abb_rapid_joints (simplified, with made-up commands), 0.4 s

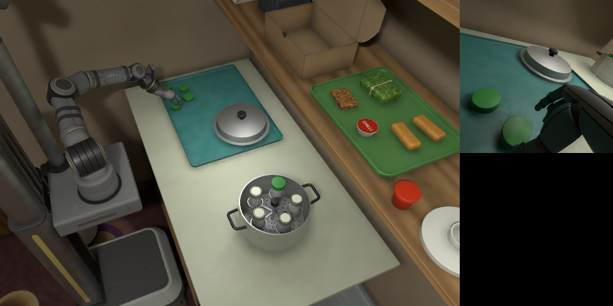R joints -103 72 -70 89 30 48 100, 429 357 849, 27 22 -94, 64 -77 0, 40, tips 13 3 105, 13 75 106, 5 37 62. Torso joints 519. Base. Camera 192 -879 1952, 24 60 -76, 93 -38 -1
MoveAbsJ [-102.8,71.8,-69.7,88.5,29.8,47.7,99.5], v10, fine, tool0;
g_MoveTo 39.9;
Set_thumb [12.8,3.3,104.5];
Set_index [13.1,75.0,105.7];
Set_middle [5.0,36.7,62.2];
Set_torso [518.6];
Set_base [0.0,0.0,0.0];

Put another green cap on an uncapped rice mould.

MoveAbsJ [-100.8,74.4,-68.0,85.9,30.5,47.0,100.8], v50, fine, tool0;
g_MoveTo 40.0;
Set_thumb [12.8,3.6,104.5];
Set_middle [5.1,36.7,61.5];
Set_base [-0.1,0.0,0.0];
